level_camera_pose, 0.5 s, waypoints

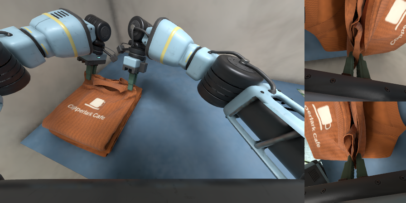R -92 309 325, -26 88 -40, 26 47 84, 7. L -297 308 394, -43 84 -32, -26 -45 -85, 8. Base. Head 0 52. Camera 1207, 0 78 62, 100 0 0
R477577331474588460526547584007 L426577349457584468474455415008 B500500500 E500500

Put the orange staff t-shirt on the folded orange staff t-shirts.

R478581335475588459527547584006 L427581352457585469474455414004 E499499
